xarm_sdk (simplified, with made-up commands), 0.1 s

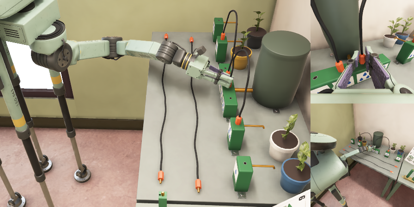R 849 151 103, 97 -8 -22, -8 -100 0, 16. Base. Camera 939 -894 905, -25 70 -67, 95 33 -1
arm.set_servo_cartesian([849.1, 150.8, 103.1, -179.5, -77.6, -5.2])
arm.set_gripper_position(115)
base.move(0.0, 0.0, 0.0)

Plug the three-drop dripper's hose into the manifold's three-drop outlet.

arm.set_servo_cartesian([851.7, 151.2, 86.3, -180.9, -75.5, -3.8])
arm.set_gripper_position(2)
